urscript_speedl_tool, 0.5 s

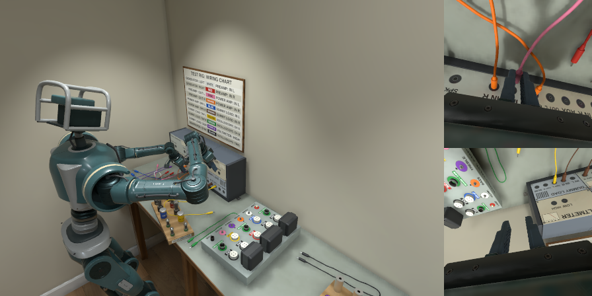R -61 665 1136, 38 87 32, -64 0 77, 28. L -276 918 1532, 30 92 25, -65 1 76, 10. Base. Camera 1779, -1 44 90, 100 2 0

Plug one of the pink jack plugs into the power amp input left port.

speedl(in_tool([0.000, 0.000, 0.000, 0.00, 0.00, 0.00]), a=5) # right
rq_move(191) # right
speedl(in_tool([-0.044, -0.004, 0.013, 0.00, -0.04, 0.03]), a=5) # left
rq_move(255) # left
set_base([0.000, 0.000, 0.000])
